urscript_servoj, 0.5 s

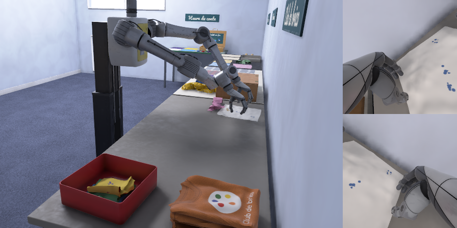R joints 67 14 -90 69 32 -68 100, 732 37 44, 1 0 -100, 98 -22 1, 45, tips 14 20 134, 25 81 136, 7 82 135, -12 82 131. L joints 81 42 -135 63 -5 -3 139, 782 260 44, 1 0 -100, -98 22 -1, 46, tips 13 -20 135, 25 -82 136, 7 -82 135, -12 -82 131. Torso joints 786. Base. Camera 619 -1670 586, -17 93 -33, 98 19 3
servoj([1.1641, 0.2476, -1.5685, 1.1958, 0.5588, -1.1875, 1.7533]) # right
rq_move(144) # right
set_thumb([0.014, 0.020, 0.134]) # right
set_index([0.025, 0.081, 0.136]) # right
set_middle([0.007, 0.082, 0.135]) # right
set_ring([-0.012, 0.082, 0.131]) # right
servoj([1.4122, 0.7271, -2.3540, 1.1082, -0.0878, -0.0563, 2.4329]) # left
rq_move(142) # left
set_thumb([0.013, -0.020, 0.135]) # left
set_index([0.025, -0.082, 0.136]) # left
set_middle([0.007, -0.082, 0.135]) # left
set_ring([-0.012, -0.082, 0.131]) # left
set_torso([0.786])
set_base([0.000, 0.000, 0.0000])

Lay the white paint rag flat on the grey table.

servoj([1.1617, 0.2460, -1.5704, 1.1962, 0.5520, -1.1872, 1.7569]) # right
rq_move(143) # right
set_middle([0.007, 0.081, 0.135]) # right
servoj([1.4104, 0.7254, -2.3530, 1.1051, -0.0874, -0.0561, 2.4318]) # left
set_middle([0.006, -0.081, 0.135]) # left
set_base([0.000, 0.000, 0.0002])
